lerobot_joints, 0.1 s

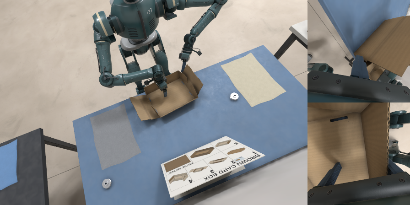R joints 65 20 -83 100 -116 91 160, 415 -27 792, 5 1 -100, -99 -12 -5, 100. L joints 75 73 -108 138 29 -37 -41, 368 163 833, 51 -47 -72, 54 -48 69, 0. Torso joints 343. Base. Camera 945 -194 1776, -43 7 -90, 40 91 -11
{"right_j1.pos": 65.3, "right_j2.pos": 20.5, "right_j3.pos": -82.7, "right_j4.pos": 99.6, "right_j5.pos": -115.6, "right_j6.pos": 90.8, "right_j7.pos": 160.1, "right_grip.pos": 91, "left_j1.pos": 74.7, "left_j2.pos": 73.5, "left_j3.pos": -108.4, "left_j4.pos": 138.5, "left_j5.pos": 28.7, "left_j6.pos": -36.5, "left_j7.pos": -41.0, "left_grip.pos": 0, "t1.pos": 343.3, "forward.pos": 0.0, "left.pos": 0.0, "turn_left.pos": 0.0}

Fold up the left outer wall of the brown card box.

{"right_j1.pos": 64.5, "right_j2.pos": 20.1, "right_j3.pos": -83.1, "right_j4.pos": 97.7, "right_j5.pos": -113.8, "right_j6.pos": 91.0, "right_j7.pos": 158.8, "right_grip.pos": 90, "left_j1.pos": 74.8, "left_j2.pos": 71.8, "left_j3.pos": -107.3, "left_j4.pos": 138.8, "left_j5.pos": 28.5, "left_j6.pos": -38.0, "left_j7.pos": -39.6, "left_grip.pos": 0, "t1.pos": 342.8, "forward.pos": 0.0, "left.pos": 0.0, "turn_left.pos": 0.0}
